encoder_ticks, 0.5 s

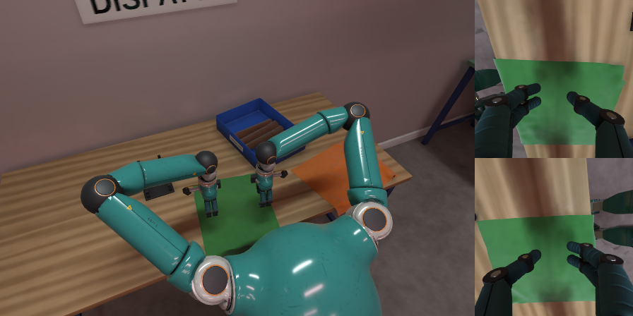R joints 136 54 -92 123 111 -74 -79, 364 -46 100, 2 -1 -100, -99 12 -2, 39, tips 0 -28 145, 12 28 146, -12 28 146. L joints 141 72 -104 128 -69 72 71, 388 146 102, 2 0 -100, 99 -11 2, 40, tips 0 29 146, 12 -28 147, -12 -27 146. Torso joints 409. Base. Camera -203 272 977, 64 -25 -72, -35 -94 1
3598,2657,997,3451,3306,1204,1144,39,0,-28,145,12,28,146,-12,28,146,3654,2862,861,3501,1264,2865,2855,40,0,29,146,12,-28,147,-12,-27,146,409,0,0,2048

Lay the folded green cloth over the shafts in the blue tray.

3564,2633,960,3467,3254,1251,1172,40,0,-29,145,12,28,146,-12,28,146,3616,2833,821,3512,1212,2810,2874,40,0,29,146,12,-27,147,-12,-28,147,408,0,0,2048
